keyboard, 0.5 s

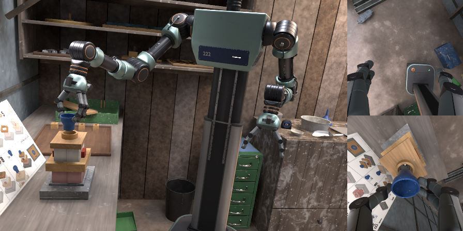R -340 304 983, -11 96 -28, 92 0 -38, 51, tips 0 -34 145, 12 34 147, -12 34 146. L 399 402 1088, -12 95 -27, -92 0 40, 126, tips 0 75 145, 12 -74 147, -12 -74 147. Base. Camera 1377, 3 26 96, 100 -10 0

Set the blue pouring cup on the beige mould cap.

R> f2 x15
